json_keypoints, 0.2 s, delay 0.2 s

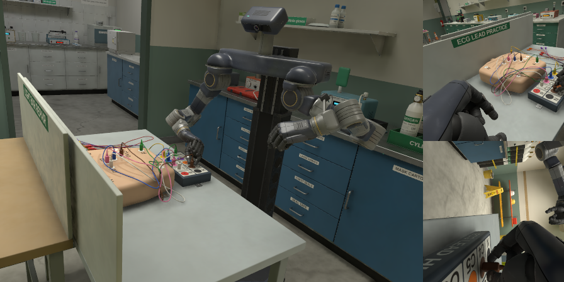R 372 -65 57, 59 41 -70, -38 90 21, 1, tips 8 37 123, 16 61 127, 7 45 63, -10 43 55, -22 42 51. L 417 324 258, -18 -50 -85, -75 63 -21, 11, tips 15 -28 125, 15 -65 126, 7 -43 74, -10 -41 66, -21 -39 60. Base. Camera 1309 772 590, -74 -59 -33, -65 76 10
{"right": {"points": [301.6, -113.8, 140.6, 376.4, -73.9, 55.1, 368.5, -55.2, 59.4], "thumb": [8.2, 37.1, 123.3], "index": [16.2, 60.8, 126.6], "middle": [6.6, 45.1, 62.7], "ring": [-10.0, 43.0, 55.5], "little": [-21.8, 41.8, 50.7]}, "left": {"points": [438.5, 383.6, 360.2, 405.0, 333.7, 255.2, 428.1, 314.3, 261.6], "thumb": [14.8, -28.4, 124.6], "index": [15.0, -65.2, 125.6], "middle": [6.6, -43.3, 73.9], "ring": [-9.9, -40.7, 66.2], "little": [-21.1, -39.2, 59.5]}, "base": [0.0, 0.0, 0.000]}

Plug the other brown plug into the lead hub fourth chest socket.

{"right": {"points": [301.3, -114.0, 141.4, 378.4, -79.5, 54.7, 366.0, -50.5, 61.2], "thumb": [12.1, 28.5, 124.2], "index": [14.5, 67.4, 125.5], "middle": [6.6, 44.1, 67.2], "ring": [-10.0, 41.5, 59.0], "little": [-21.8, 40.3, 54.2]}, "left": {"points": [437.8, 383.8, 360.6, 404.2, 333.9, 255.6, 427.6, 314.3, 262.1], "thumb": [15.1, -29.0, 124.6], "index": [14.8, -64.9, 125.7], "middle": [6.5, -43.3, 74.0], "ring": [-9.9, -40.8, 65.7], "little": [-21.7, -38.9, 59.6]}}
